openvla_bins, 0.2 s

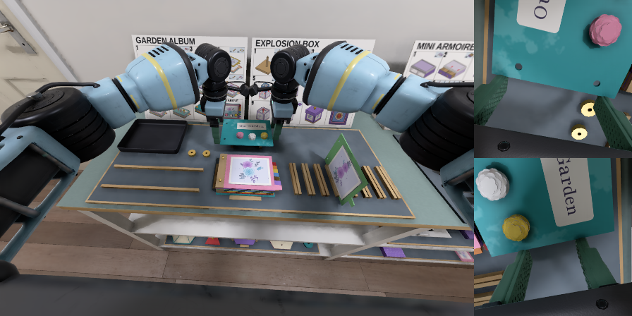R 128 -92 545, 1 64 77, 5 -77 63, 50. L -62 -98 552, -1 64 77, -5 77 -64, 98. Base. Head 3 51. Camera 439, 0 -63 -78

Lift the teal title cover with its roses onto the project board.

128 132 147 128 128 128 115 128 132 147 128 128 128 226 128 128 128 128 128
